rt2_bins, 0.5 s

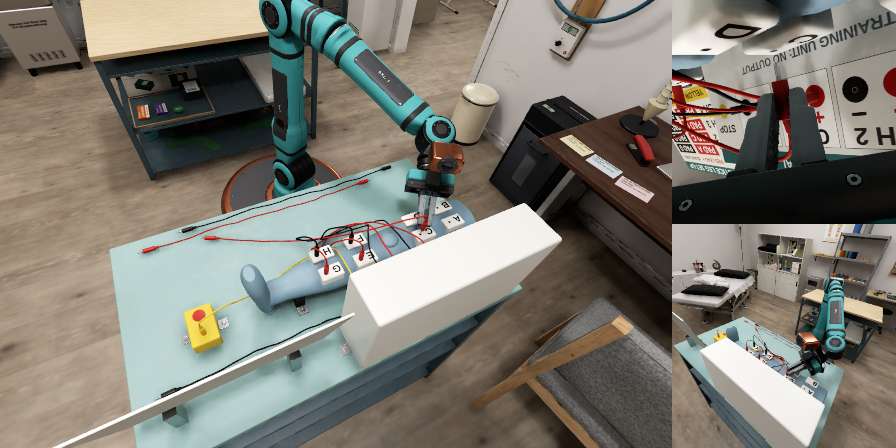R 701 -115 999, 54 -72 -44, 80 60 0, 10. Base. Camera 900 -668 1651, -40 47 -79, 69 72 7

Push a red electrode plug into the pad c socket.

0 128 128 119 128 128 128 255 128 128 128
